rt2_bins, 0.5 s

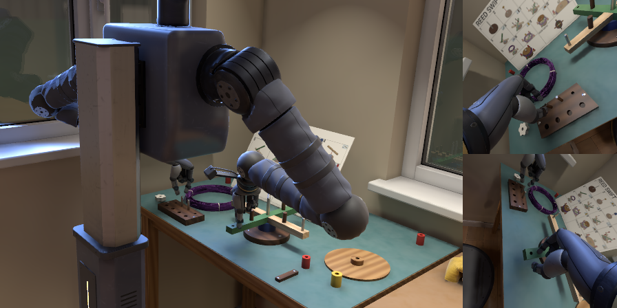R 280 14 84, 0 0 -100, 59 81 0, 10, tips 15 29 124, 15 65 126, 6 43 74, -10 40 66, -21 40 59. L 301 319 77, 0 -1 -100, -100 5 0, 7, tips 15 -31 125, 15 -63 126, 6 -44 74, -10 -40 66, -21 -39 59. Base. Camera -588 -953 658, 63 73 -28, 76 -64 4

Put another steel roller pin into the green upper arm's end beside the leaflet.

0 128 128 128 128 128 128 228 128 128 128 128 128 128 128 128 128 128 128 128 128 128 128 128 127 109 128 128 128 238 128 128 128 128 128 128 128 128 128 128 128 128 128 128 128 128 128 128
